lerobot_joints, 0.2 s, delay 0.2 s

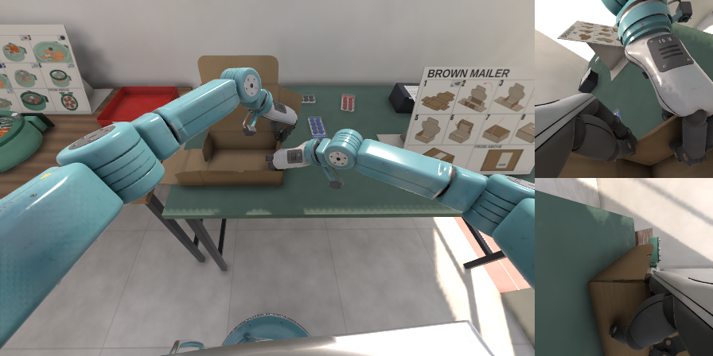R joints 63 39 -71 97 61 -32 -51, 582 -87 38, 64 6 -76, -4 100 5, 13, tips 16 36 124, 21 66 124, 4 61 125. L joints 85 -5 -74 40 85 -53 -47, 634 -90 91, 21 2 -98, -17 99 -2, 0, tips 13 -43 125, 22 -50 125, 4 -51 123. Torso joints 249. Base. Camera 164 -7 513, 60 -6 -80, -9 -100 0
{"right_j1.pos": 62.9, "right_j2.pos": 39.5, "right_j3.pos": -71.5, "right_j4.pos": 96.6, "right_j5.pos": 60.9, "right_j6.pos": -32.0, "right_j7.pos": -51.4, "right_grip.pos": 13, "right_thumb_x.pos": 15.8, "right_thumb_y.pos": 36.2, "right_thumb_z.pos": 123.5, "right_index_x.pos": 20.8, "right_index_y.pos": 66.1, "right_index_z.pos": 124.3, "right_middle_x.pos": 4.1, "right_middle_y.pos": 61.4, "right_middle_z.pos": 124.8, "left_j1.pos": 85.4, "left_j2.pos": -5.5, "left_j3.pos": -74.1, "left_j4.pos": 39.9, "left_j5.pos": 84.8, "left_j6.pos": -53.4, "left_j7.pos": -46.7, "left_grip.pos": 0, "left_thumb_x.pos": 13.5, "left_thumb_y.pos": -42.8, "left_thumb_z.pos": 124.6, "left_index_x.pos": 21.5, "left_index_y.pos": -49.8, "left_index_z.pos": 125.5, "left_middle_x.pos": 4.1, "left_middle_y.pos": -50.8, "left_middle_z.pos": 122.9, "t1.pos": 249.3, "forward.pos": 0.0, "left.pos": 0.0, "turn_left.pos": 0.0}

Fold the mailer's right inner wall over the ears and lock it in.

{"right_j1.pos": 63.2, "right_j2.pos": 39.3, "right_j3.pos": -71.7, "right_j4.pos": 95.7, "right_j5.pos": 62.0, "right_j6.pos": -31.7, "right_j7.pos": -52.4, "right_grip.pos": 12, "right_thumb_x.pos": 15.4, "right_thumb_y.pos": 37.0, "right_thumb_z.pos": 123.3, "right_index_x.pos": 20.8, "right_index_y.pos": 65.9, "right_index_z.pos": 124.4, "right_middle_x.pos": 4.2, "right_middle_y.pos": 59.5, "right_middle_z.pos": 124.2, "left_j1.pos": 84.6, "left_j2.pos": -6.1, "left_j3.pos": -74.3, "left_j4.pos": 38.0, "left_j5.pos": 85.0, "left_j6.pos": -53.3, "left_j7.pos": -48.2, "left_grip.pos": 0, "left_thumb_x.pos": 15.7, "left_thumb_y.pos": -50.7, "left_thumb_z.pos": 122.3, "left_index_x.pos": 21.0, "left_index_y.pos": -45.8, "left_index_z.pos": 124.1, "left_middle_x.pos": 4.1, "left_middle_y.pos": -51.9, "left_middle_z.pos": 124.5, "t1.pos": 248.6, "forward.pos": 0.1, "left.pos": 0.1, "turn_left.pos": 0.0}
